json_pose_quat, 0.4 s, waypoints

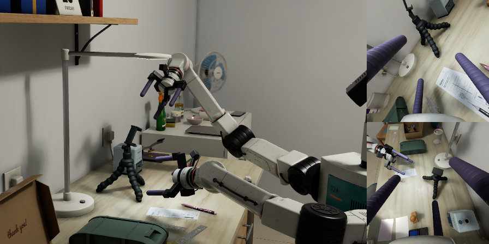R 442 -671 1066, 66 49 -56, 74 -30 61, 116. L 539 -430 862, 23 -93 -28, -88 -8 -48, 116. Camera 1252 956 1372, -49 -85 -20, -87 49 3
{"right": {"position": [0.442, -0.671, 1.066], "rotation": [0.045, 0.657, 0.591, 0.466], "gripper": 0.116}, "left": {"position": [0.539, -0.430, 0.862], "rotation": [0.235, 0.482, -0.638, 0.553], "gripper": 0.116}}

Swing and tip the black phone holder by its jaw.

{"done": true}
